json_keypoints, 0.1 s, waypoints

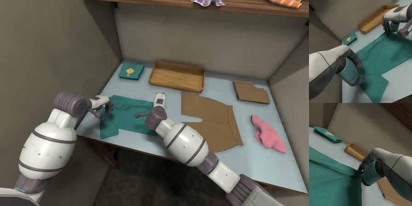R 673 12 837, 44 -8 -90, 88 -16 44, 0, tips 23 50 150, 30 70 153, 6 72 153. L 529 297 903, -1 0 -100, -98 17 1, 29, tips 21 -33 153, 30 -83 155, 6 -83 155. Base. Camera 124 6 1528, 63 5 -78, 8 -100 0
{"right": {"points": [620.7, 21.5, 944.3, 663.9, 13.9, 832.1, 682.0, 10.7, 841.2], "thumb": [22.7, 50.3, 150.3], "index": [29.9, 70.0, 152.7], "middle": [5.6, 72.3, 152.6]}, "left": {"points": [530.1, 296.4, 1022.5, 504.5, 301.0, 902.8, 553.2, 292.4, 902.3], "thumb": [20.9, -33.2, 153.2], "index": [30.0, -83.1, 154.7], "middle": [5.6, -83.1, 154.5]}, "base": [0.0, 0.0, 0.000]}

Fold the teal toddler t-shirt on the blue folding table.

{"right": {"points": [619.1, 22.2, 945.5, 662.0, 14.7, 833.3, 679.7, 11.6, 842.0], "thumb": [22.8, 52.0, 149.7], "index": [29.8, 68.2, 152.0], "middle": [5.6, 72.9, 152.9]}, "left": {"points": [530.0, 296.6, 1022.9, 504.3, 301.2, 903.2, 553.3, 292.5, 902.7], "thumb": [21.3, -34.7, 153.2], "index": [30.0, -83.2, 154.7], "middle": [5.7, -82.4, 154.5]}, "base": [-0.2, -0.2, 0.000]}
